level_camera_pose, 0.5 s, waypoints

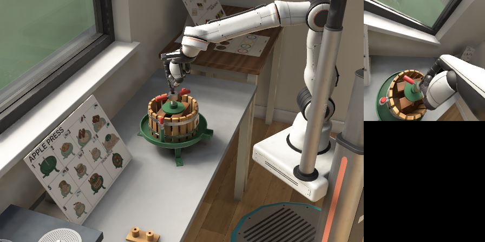R -35 886 1554, -2 100 0, -42 -1 91, 0, tips 33 64 118, 25 70 178, 8 62 108, -14 57 101, -31 55 91. Base. Camera 1148, 0 56 83, 100 0 0
R491722639498600500458499591000t500500500i500500500m500500500r500500500l500500500 B500500500

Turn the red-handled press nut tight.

R495722647498600500457499590000t497499496i500498499m500500498r500501493l500501494 B501500500
